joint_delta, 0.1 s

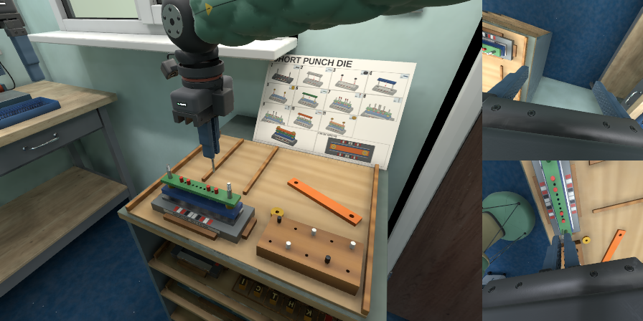R joints 127 26 -109 110 -60 78 -9, 641 29 198, 0 -1 -100, 100 -9 0, 7. L joints -8 128 26 114 130 -87 34, 590 405 324, 0 0 -100, 0 100 0, 110. Torso joints 474. Base. Camera 310 -170 431, 76 32 -56, 37 -93 -3

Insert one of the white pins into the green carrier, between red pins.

R480488482508474467513493 L501500501500501499500500 T499 B500500500
